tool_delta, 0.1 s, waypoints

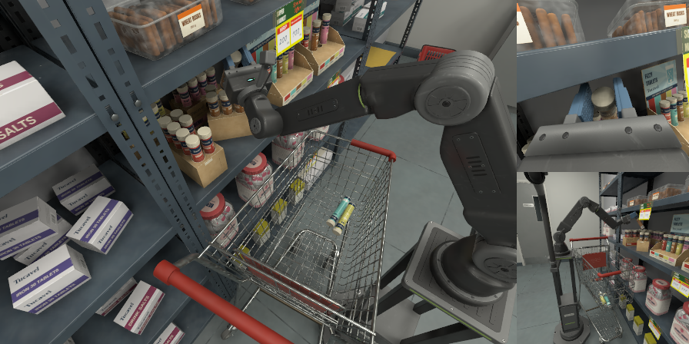R -70 289 580, -36 -44 82, 90 8 43, 33. Camera 1505, -4 78 63, 100 5 0

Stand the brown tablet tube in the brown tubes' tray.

R479503533500501499468
